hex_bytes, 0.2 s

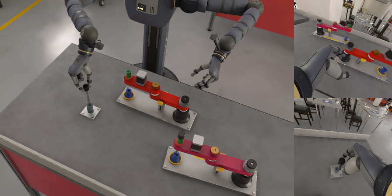R -219 905 810, 27 92 -30, -76 1 -65, 9, tips 15 30 124, 15 63 125, 7 44 66, -10 40 59, -21 40 54. L 274 936 904, -75 64 -13, -17 0 98, 56, tips 15 -11 124, 24 -82 126, 6 -82 125, -10 -40 66, -22 -40 59. Base. Camera 1077, 4 77 64, 100 -5 0

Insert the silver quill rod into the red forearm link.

800800800800800800FFF8008008008008008008008007F480180B7F17FC80E7EE8008008008008008006AF800800800800800800800800800800800800800800800800800800
